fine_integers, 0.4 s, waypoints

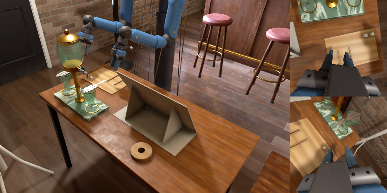R 546 -166 924, 59 38 -71, 79 -43 43, 40. L 485 70 884, 36 -13 -93, -33 -94 1, 36. Base. Camera 1250 1024 1551, -60 -54 -59, -68 73 2
54607,-16628,92421,23432,16621,11862,3979,48517,7016,88409,29724,-5074,5832,3610,0,0,0

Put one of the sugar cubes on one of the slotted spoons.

52709,-14057,81478,28454,17597,10116,3979,48395,7098,88357,29701,-5218,5801,3610,5,-13,1
